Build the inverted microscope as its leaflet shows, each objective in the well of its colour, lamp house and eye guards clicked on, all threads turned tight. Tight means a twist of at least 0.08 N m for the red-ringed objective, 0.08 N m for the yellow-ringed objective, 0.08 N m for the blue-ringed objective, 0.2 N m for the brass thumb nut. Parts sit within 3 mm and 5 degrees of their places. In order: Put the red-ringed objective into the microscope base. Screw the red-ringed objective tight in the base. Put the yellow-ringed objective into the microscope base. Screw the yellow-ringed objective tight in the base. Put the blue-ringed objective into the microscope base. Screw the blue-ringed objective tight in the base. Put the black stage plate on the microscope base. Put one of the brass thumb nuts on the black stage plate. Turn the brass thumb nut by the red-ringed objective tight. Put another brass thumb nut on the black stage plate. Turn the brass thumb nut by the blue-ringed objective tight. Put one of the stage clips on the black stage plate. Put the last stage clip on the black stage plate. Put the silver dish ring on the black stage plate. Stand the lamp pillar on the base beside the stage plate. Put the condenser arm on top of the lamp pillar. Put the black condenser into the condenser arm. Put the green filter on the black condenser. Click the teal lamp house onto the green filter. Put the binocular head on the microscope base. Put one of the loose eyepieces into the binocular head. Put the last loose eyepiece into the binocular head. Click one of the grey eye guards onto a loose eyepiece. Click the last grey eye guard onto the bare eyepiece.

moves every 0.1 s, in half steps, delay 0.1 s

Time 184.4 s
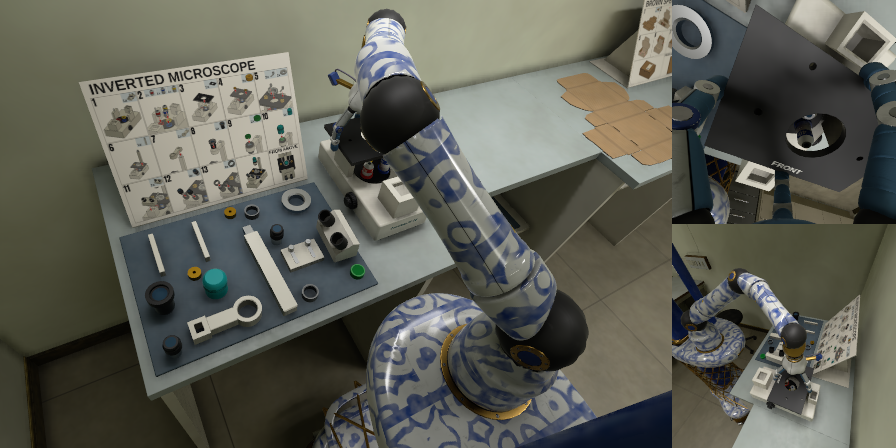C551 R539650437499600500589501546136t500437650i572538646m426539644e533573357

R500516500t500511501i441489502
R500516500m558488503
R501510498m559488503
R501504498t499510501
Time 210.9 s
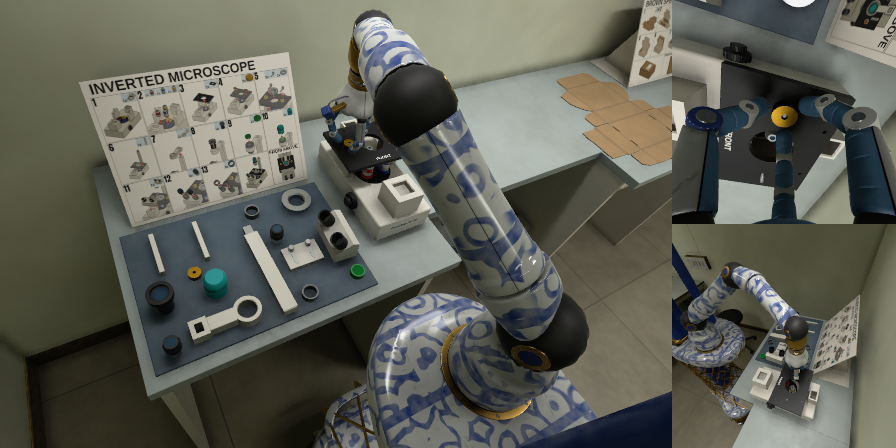C551 R533648434500600500456500590033t500475647i522512647m479512646e539565355

R500498500500388500500
R498500499500386500500
R500498500502386501500e522484506
R503498499500388500500
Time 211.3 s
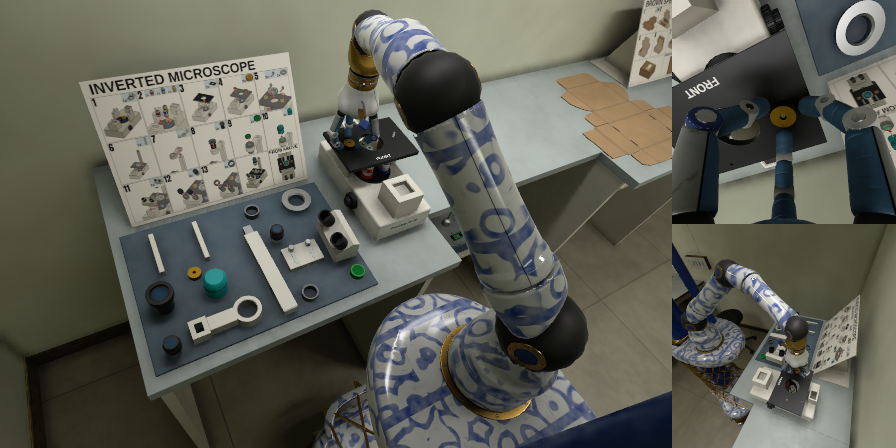C551 R533648434500600500403500524033t500475647i522512647m479512646e544562356

R500500500501388498500
R500502500500388500500
R500502500500386500500e521492508
R500504500502386501500
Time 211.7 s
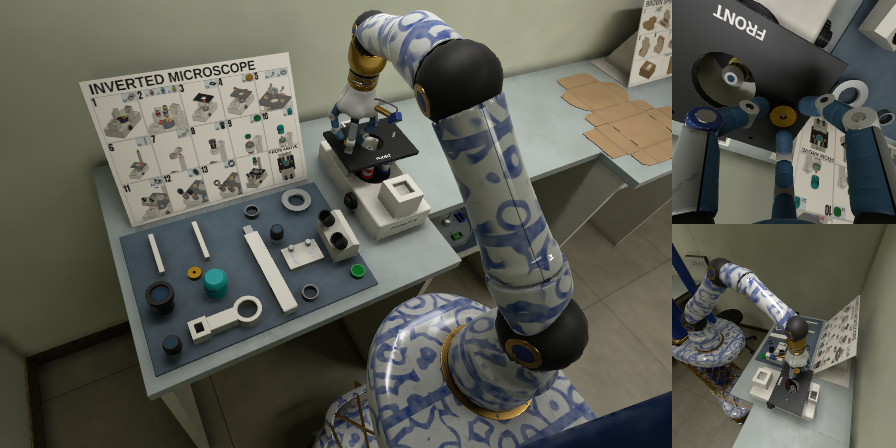C551 R533648434500600500413500451033t500475647i522512647m479512646e548560358

R500504500500396500500
R500502500500436500500
R500500500500478500500
hold
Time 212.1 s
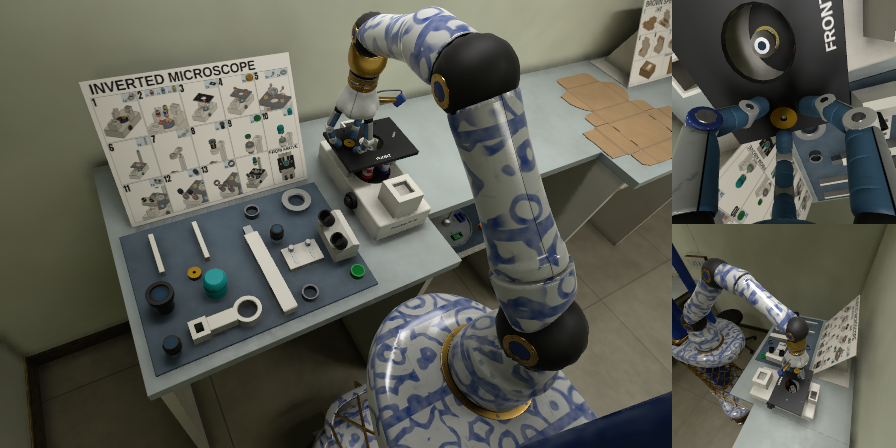C551 R533649434500600500467500405033t500475647i522512647m479512646e552559360

hold
Rt500503500i498499500m502499500
Rt500508500i493496500m506496500
Rt500502500i498499500m501499500
Rt500506498i492495497m508495497
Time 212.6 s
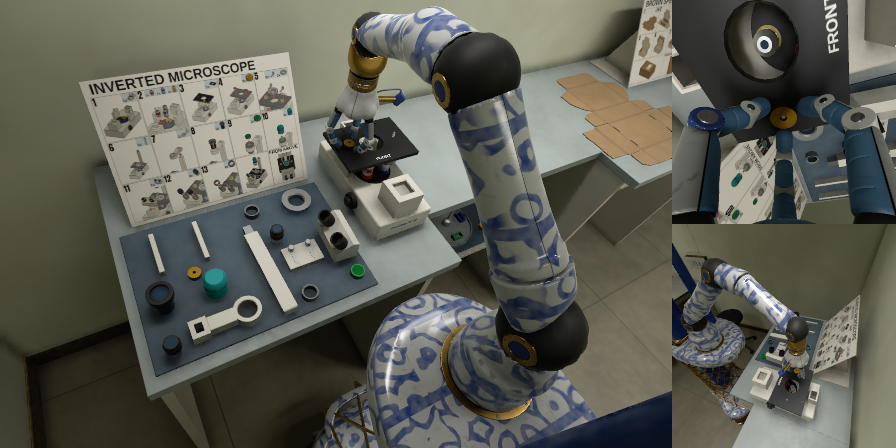C551 R533649434500600500468500405026t500480647i519510647m482511646e552559360

Rt500510495i486493493m513492493
Rt500516493i481489490m519489490
R500500500500508500500m517490491
R500498500500548500500
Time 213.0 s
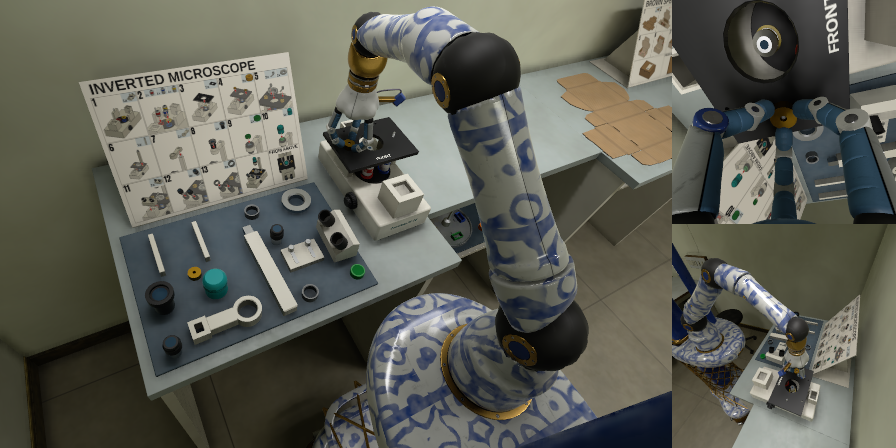C551 R533649434500600500467500406020t500482646i516509645m485509645e552559360

R500498500500592500500e476508491
R502498501500610500500
R501498498500612500500
R503498499498614499500
